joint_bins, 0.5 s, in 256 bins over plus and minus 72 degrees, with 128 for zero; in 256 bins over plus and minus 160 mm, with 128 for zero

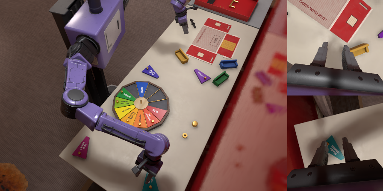R joints 122 66 40 74 53 100 80, 496 -619 134, -12 -41 -90, -96 28 0, 38. L joints 163 38 0 124 90 39 52, 487 341 154, 38 9 -92, 22 -98 0, 38. Torso joints 713. Base. Camera 546 -784 1029, -16 52 -84, 95 30 0

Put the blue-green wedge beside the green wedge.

111 119 134 112 139 116 129 104 128 128 128 128 128 128 128 104 128 128 128 128
